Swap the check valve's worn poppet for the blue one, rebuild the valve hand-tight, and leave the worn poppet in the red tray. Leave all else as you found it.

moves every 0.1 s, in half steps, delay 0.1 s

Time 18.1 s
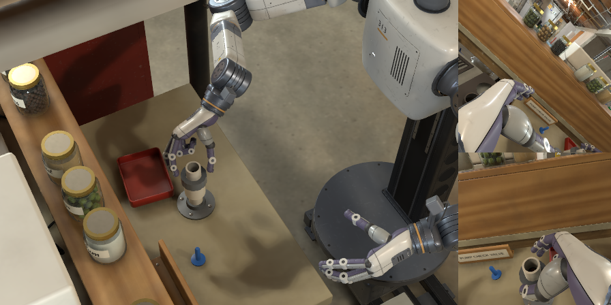C554 R477852498508571430401498487062t515508624i523586626m507585625r490541566l479539560e499842614 L550820432416525549546484587096t515512623i521394624m504394625r487393622l472396602e644873455

hold
R500500500497500499500
hold
hold
Lm500501500
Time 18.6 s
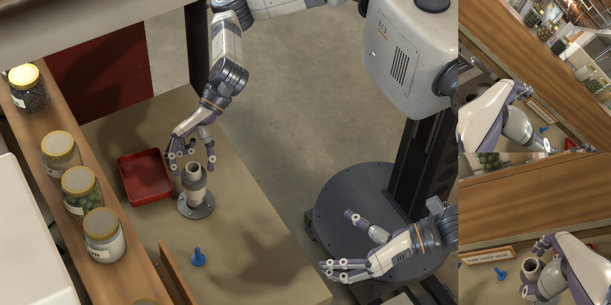C554 R477852499510567426401500486062t515508624i523585626m507585625r490541566l479539560e500844617 L550820432416525549546484587096t515512623i521394624m504394625r487393622l472396602e644873455

Li498500500m500515500r500508501l500501501
Li496500500m500547485r500538496l502520507
Li495500500m501555465r502563471l505552498
Lm502542453r502554450l507563471
Li498500500m502518464r502527451l505542452
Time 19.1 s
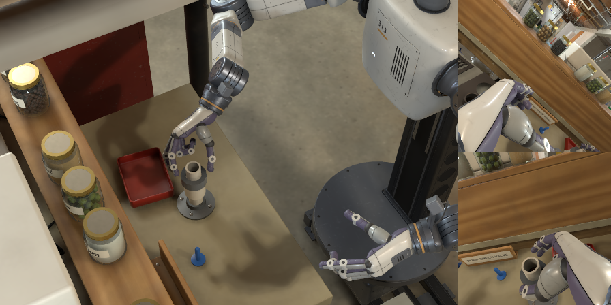C554 R477852499510567426401500486062t515508624i523585626m507585625r490541566l479539560e500844617 L550820432416525549546484587080t515512623i517394624m504439611r487433616l474420609e644873455

Lr501505473l502514464
Ll500500482
Lr501500498l500499495
Rt500505500i500497500m500495500 Lt500489501i500511501r500500498l501499496
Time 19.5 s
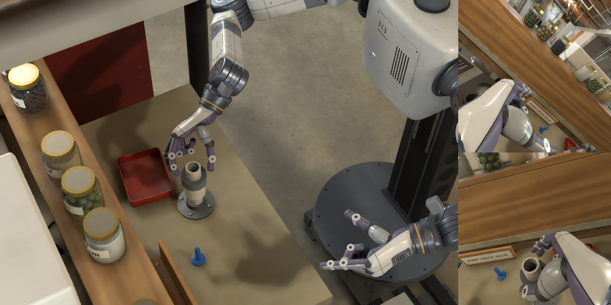C554 R477852499510567426401500486062t515508624i523585626m507585625r490541566l479539560e500844617 L550820432416525549546484587071t515512623i516395624m506456575r490460568l478462563e644873455

hold
Rt500505500i500497500m500495500 Lt500486501i500513501
Rt500504500i500496500m500495500 Lt500488500i500513500
Rt500504500i500496500m500495500 Lt500487500i500513500
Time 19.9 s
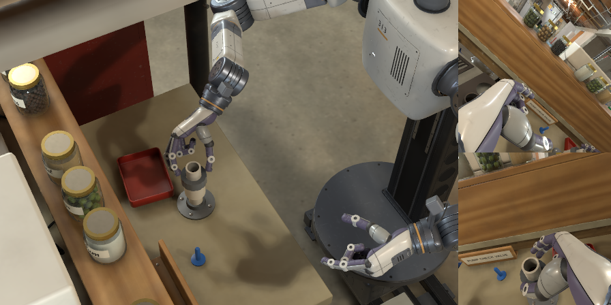C554 R477852499510567426401500486054t515513625i523583626m507581625r490541566l479539560e500844617 L550820432416525549546484587054t515501624i516406625m506457575r490460566l479461560e644873455

Rt500504500i500495500m500495500 Lt500487500i500512500
Rt500504500i500495500m500495500 Lt500488500i500510500
Rt500504500i500494500m500495500 Lt500491500i500505500
Rt500504500i500494500m500495500 Lt500498500i500504500
